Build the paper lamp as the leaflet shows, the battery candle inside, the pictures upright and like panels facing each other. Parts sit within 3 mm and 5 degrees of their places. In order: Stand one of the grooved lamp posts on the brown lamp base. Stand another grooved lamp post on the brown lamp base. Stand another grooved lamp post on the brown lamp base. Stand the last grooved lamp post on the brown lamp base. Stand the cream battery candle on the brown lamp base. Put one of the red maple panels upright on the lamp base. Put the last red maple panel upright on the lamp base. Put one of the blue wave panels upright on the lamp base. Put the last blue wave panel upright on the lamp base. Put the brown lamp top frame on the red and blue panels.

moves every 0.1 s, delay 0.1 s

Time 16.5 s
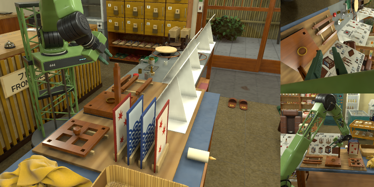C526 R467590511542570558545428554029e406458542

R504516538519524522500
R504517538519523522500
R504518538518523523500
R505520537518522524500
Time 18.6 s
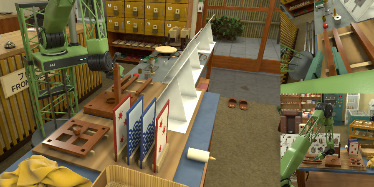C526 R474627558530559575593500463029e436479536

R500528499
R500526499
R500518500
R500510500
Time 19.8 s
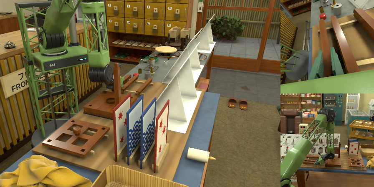C526 R474641558530559575593500463019e442490528

hold
hold
R500498500
R500494500
R500485500
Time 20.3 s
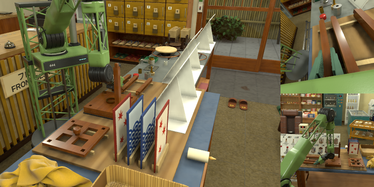C526 R474640558530559575593500463019e441490529

R499475499499500499500
R499465495494499494500
R498458489488498487500
R496458482482495481500
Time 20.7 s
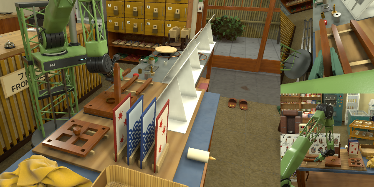C526 R474628556534561571593491464019e436480534

R495463476477493478500
R494469474475492478500
R494473473473490479500
R493477472472489481500
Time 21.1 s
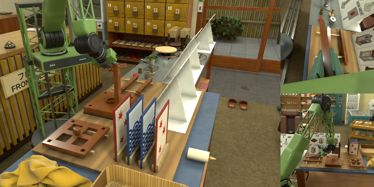C526 R471612546548570553587452485019e421461546

R492479471472489484500
R490480469471488486500
R490482467471488488500
R489483466471488491500
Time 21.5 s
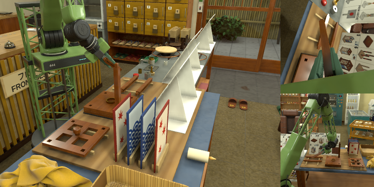C526 R467603532558576530572435525019e409451554

R488485466470487494500
R488486467470487496500
R487488466472487498500
R487489465472486500500
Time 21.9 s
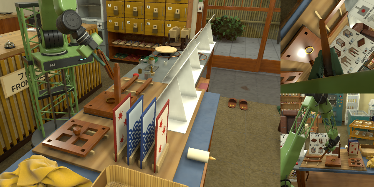C526 R462597518561579507558449564019e400445560

R486491463473486502500
R485492462474487504500
R482495459476489505500
R481500456480492505500
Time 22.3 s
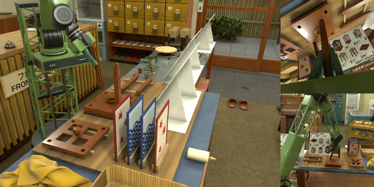C526 R456593503559580490544478587019e395442562

R482507459487495504500
R488515473494498503500
R494517487
R498513495
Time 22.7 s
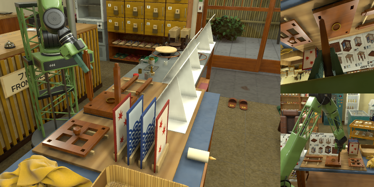C526 R448597487555581479537500593019e392445556

R499506499
hold
hold
hold
hold
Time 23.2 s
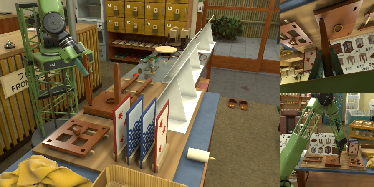C526 R448599486555581478537500593019e393447553

R500502499500500501500
R500504499
R500505500
R500505500
R500506500
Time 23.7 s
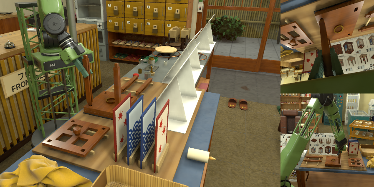C526 R448601486554581478537500593019e394448552

R500506500
R500505500
R500505500
R500505500
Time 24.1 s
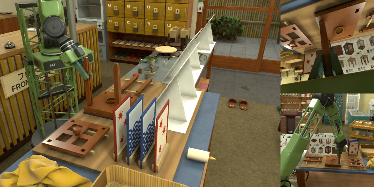C526 R448603486554581478537500593019e394449550

R500504500500500500515
hold
R500501500
hold
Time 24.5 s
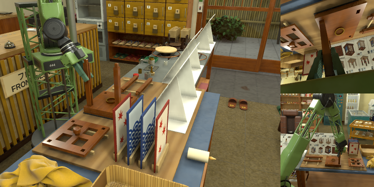C526 R448605486554581478537500593029e395450548

hold
hold
R498498500
R496495501
R491487504
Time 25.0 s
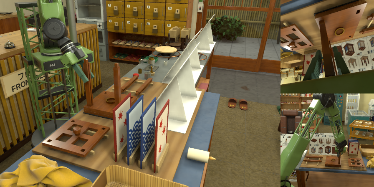C526 R448605486554581478537500593034e395450549

R485480508500501500495
R476477517503505499500
R472481528508509497500
R483496540516512496500
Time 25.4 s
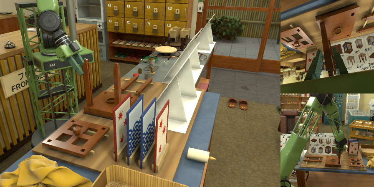C526 R441597490554581478540498592029e389444556

R499511548524515495500
R511516545527516495500
R516512540527515496500
R521510536527514497500
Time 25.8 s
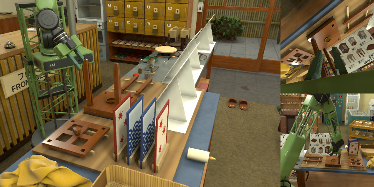C526 R439599509556582491557469576029e387442560

R524510534527514499500
R525508533527513501500
R526507533526512502500
R526506531526512504500
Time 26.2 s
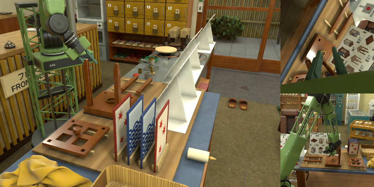C526 R448602524558581511570443544029e394445557

R527505530525512506500
R528505529525511508500
R528505528524510509500
R528505528524510511500
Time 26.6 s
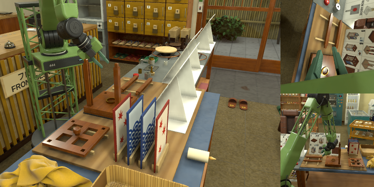C526 R459605536556578528579439512029e405449556

R529505528523510513500
R530508527522509516500
R531510528521508518500
R531514528520508519500
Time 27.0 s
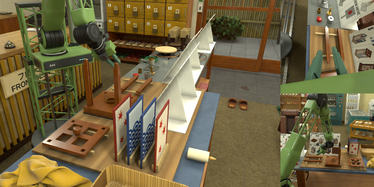C526 R471607548548574547588457480029e418454555

R530523526517506518500
R526532522513503516500
R517534513509501511500
R507528506505500505500
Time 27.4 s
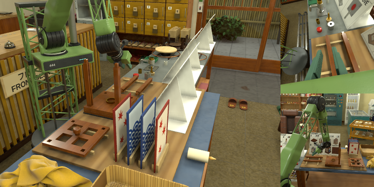C526 R484615559533570563592490463029e437466552

R501518501
R500510500
R499503500500500500500
R500501500
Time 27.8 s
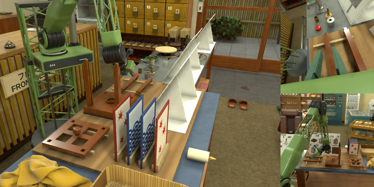C526 R488626562528568568593500463029e444474548

hold
hold
R500502500
R500506500
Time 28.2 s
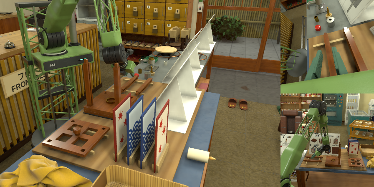C526 R488627562527568568593500463029e444474548

R500516500
R500525500
R500528499
R500526500
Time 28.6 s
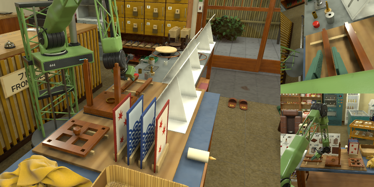C526 R488635562527568568593500463029e447480544

R500518500
R500510500
hold
hold
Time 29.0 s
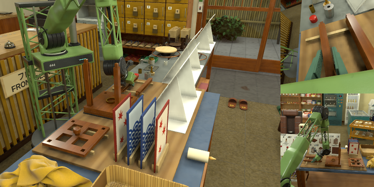C526 R488641562527568568593500463029e451486540

R500500500500500500480
hold
hold
hold
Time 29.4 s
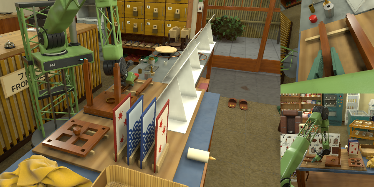C526 R488642562527568568593500463020e451486540

hold
hold
hold
hold
R500498500
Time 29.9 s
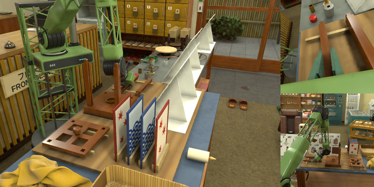C526 R488642562527568568593500463019e451486540

R500493500
R500483500499500500500
R499474498497501499500
R496469492489503497500
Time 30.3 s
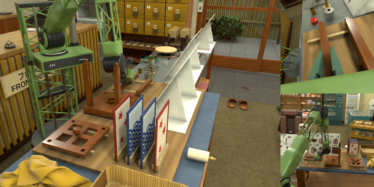C526 R488636562528569567593499462019e449483542

R494468484481505495500
R492470479474506496500
R490477475469506499500
R487479473466505503500
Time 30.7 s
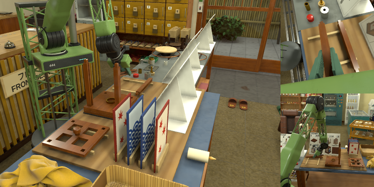C526 R485623554536584541589482458019e437464555

R484479472465504507500
R483479470466503510500
R481480469467503512500
R479480468467504514500
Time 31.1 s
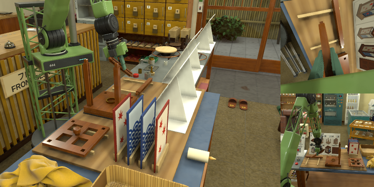C526 R478614541527596493590472466019e428448575

R477480467468504517500
R475480468470505520500
R472483466474506522500
R468486464478508523500
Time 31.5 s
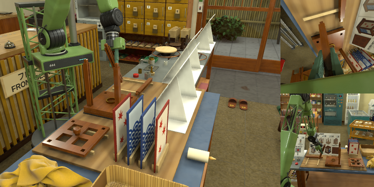C526 R467605527501587450594482471019e429444586

R471496469484509520500
R480510480492507513500
R489517490497504507500
R496513496
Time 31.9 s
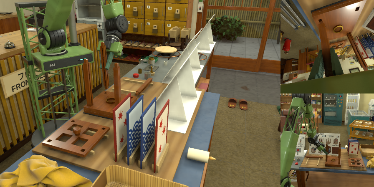C526 R456604517477574437593498463019e438450582

R500506499500500501500
R500502500
hold
hold
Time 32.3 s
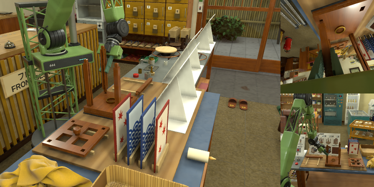C526 R455608516474573437593500463019e441453579

hold
R500501500
R500503500
R500505500
R500506500
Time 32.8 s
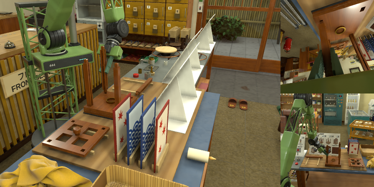C526 R455609516474573437593500463019e441453579

R500506500
R500505500
R500505500
R500505500
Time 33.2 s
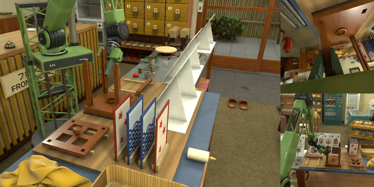C526 R455611516474573437593500463019e443455578

R500505500
R500504500
R500503500500500500515
hold
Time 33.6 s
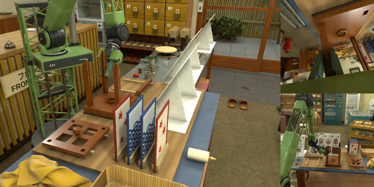C526 R455613516474573437593500463019e445456576

hold
hold
hold
hold
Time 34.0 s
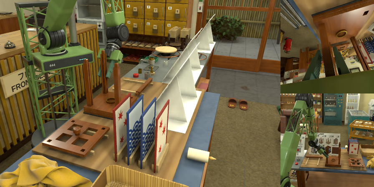C526 R455614516474573437593500463034e445457576

hold
hold
hold
hold
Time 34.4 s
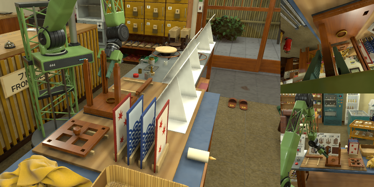C526 R455614516474573437593500463034e445457576

hold
R501499501
R502496504
R504489510
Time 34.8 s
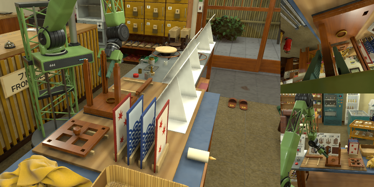C526 R456614516474573437593500463034e445457576

R507482516500499499495
R514477524502497493500
R522476530505494486500
R530482533512493479500
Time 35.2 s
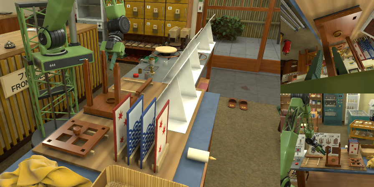C526 R461605524482576437594494466029e441450585

R534492531519494474500
R530499524520495478500
R524502519518496484500
R523504516518497487500
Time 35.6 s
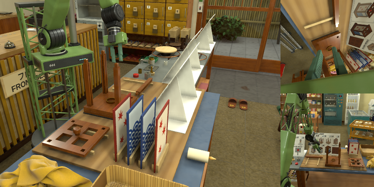C526 R472602536510588455591473469029e427440592

R523505516520497487500
R528508518524497487500
R533511519529496486500
R533513519532495488500
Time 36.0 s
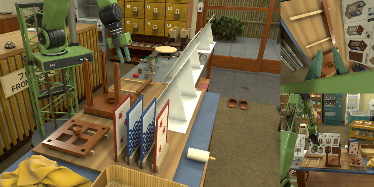C526 R485605545532594488586466463029e425441587

R532513517534495490500
R529515515534494494500
R526516511534492498500
R524519509531491502500
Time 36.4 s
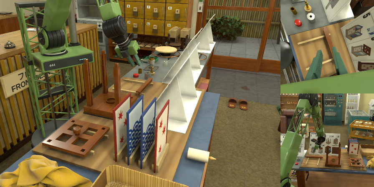C526 R499611552541584535586477455029e433453570

R522524505526491505500
R519526503520492506500
R512526500513494504500
R506523499506497502500
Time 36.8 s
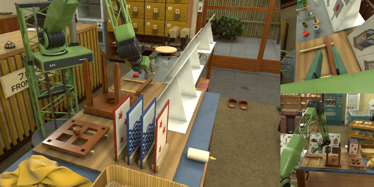C526 R508621554529569566592498461029e448474552

R502515499
R500507500
hold
R500500500
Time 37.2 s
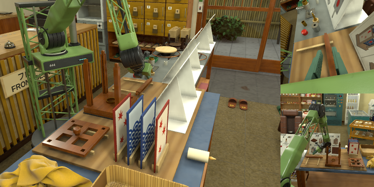C526 R508626554528567569593500463029e453481548

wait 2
R500503500
R500507500
R500515500
R500524500
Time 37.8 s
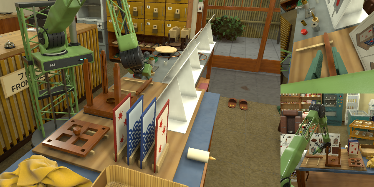C526 R509628554528567569593500463029e454482547

R500529499
R500527499
R500518500500501500500
R500509500
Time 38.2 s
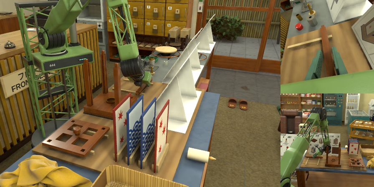C526 R508639553528567569593500463029e458491543

R500503500
hold
R500500500500500500480
hold
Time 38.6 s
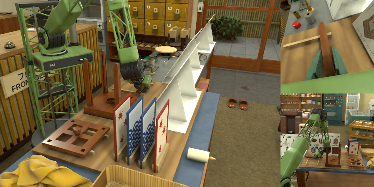C526 R509641553528567569593500462029e459492542

R500500500
hold
hold
hold
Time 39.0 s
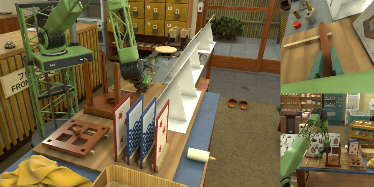C526 R508641553528567569593500462019e459492542

hold
hold
R500498500
R500494500
R500484500
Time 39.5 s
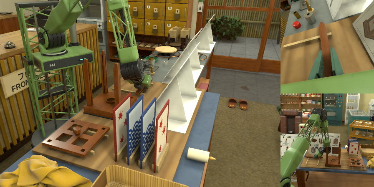C526 R509641553528567569593500462019e459492542

R499475499501500502500
R496467495503502510500
R493465491505504519500
R492470489505506524500
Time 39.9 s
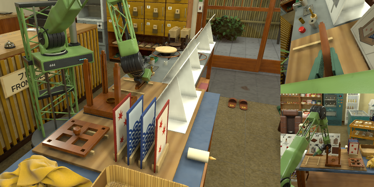C526 R508631553525567570592507461019e455485545

R491478489504507527500
R491483489503507529500
R490484488500507530500
R490484486498508531500
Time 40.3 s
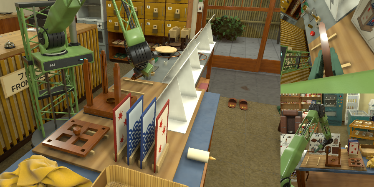C526 R504621548508569572580539454019e454481548

R489484484495509532500
R489485482491509533500
R489484481488510533500
R488485479485510533500
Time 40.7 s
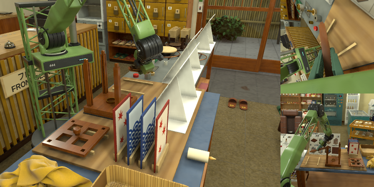C526 R499613540481571568541569440019e456481550

R487486476482511532500
R488487475478511530500
R487487474474512528500
R488489472471512525500
